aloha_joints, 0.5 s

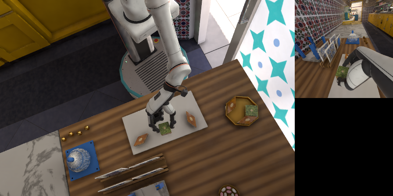R joints 9 36 117 97 -51 34, 641 -258 90, 60 -22 -77, -34 -94 0, 29, tips 21 32 176, 22 101 178, 9 63 96, -14 59 85, -30 57 78. Torso joints 575. Base. Camera 831 -281 1011, -37 4 -93, 55 81 -18
[0.156, 0.635, 2.043, 1.693, -0.890, 0.588, 0.21, 0.021, 0.032, 0.176, 0.022, 0.101, 0.178, 0.009, 0.063, 0.096, -0.014, 0.059, 0.085, -0.030, 0.057, 0.078, 0.575, 0.000, 0.000, 0.000]

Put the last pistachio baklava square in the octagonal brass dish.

[0.064, 0.609, 2.031, 1.763, -0.905, 0.545, 0.10, 0.022, 0.036, 0.176, 0.022, 0.098, 0.177, 0.009, 0.063, 0.096, -0.014, 0.059, 0.085, -0.030, 0.057, 0.078, 0.575, 0.000, 0.000, 0.000]
